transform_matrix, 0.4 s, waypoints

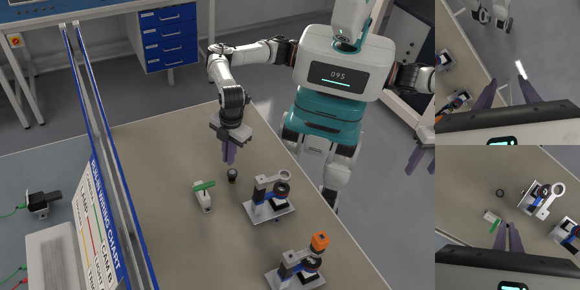R 566 -254 245, 0 -1 -100, 35 94 -1, 8. L 421 310 289, 0 0 -100, -44 90 0, 60. Base. Camera 1303 -6 1135, -64 -25 -73, -37 93 1
right matrix: -0.936 0.352 -0.002 0.566 0.352 0.936 -0.006 -0.254 0.000 -0.006 -1.000 0.245; gripper: 0.008
left matrix: -0.899 -0.438 -0.001 0.421 -0.438 0.899 -0.003 0.310 0.002 -0.002 -1.000 0.289; gripper: 0.060
base: 0.000 0.000 0.000

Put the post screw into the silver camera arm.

right matrix: -0.980 -0.199 -0.003 0.566 -0.199 0.980 -0.004 -0.177 0.004 -0.004 -1.000 0.248; gripper: 0.000
left matrix: -0.899 -0.438 0.000 0.421 -0.438 0.899 -0.003 0.310 0.001 -0.003 -1.000 0.290
